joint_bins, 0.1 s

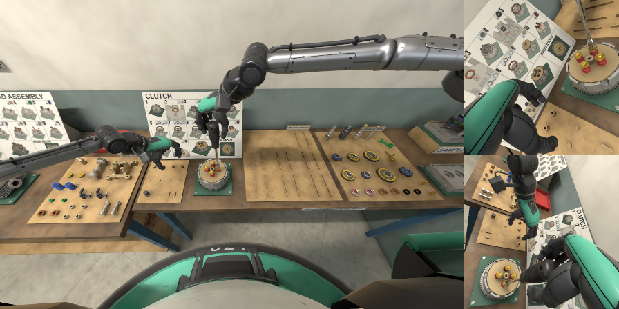R joints 105 34 -105 109 91 -45 14, 424 33 277, 0 -2 -100, 46 89 -2, 46, tips 15 16 125, 21 77 126, 4 77 126, -13 78 121, -28 80 109. L joints 62 70 -84 111 68 -38 10, 446 216 114, -1 0 -100, -80 60 1, 60, tips 15 -9 124, 23 -84 126, 6 -84 125, -10 -41 66, -21 -39 59. Torso joints 411. Base. Head -3 51. Camera 79 -4 596, 62 -3 -78, -5 -100 0

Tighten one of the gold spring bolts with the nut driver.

108 125 151 115 143 107 79 123 128 128 128 128 128 128 128 128 128 128 128 128 128 128 128 129 128 128 129 128 127 128 160 128 128 128 128 128 128 128 128 128 128 128 128 128 128 128 127 128 128 128 128 128
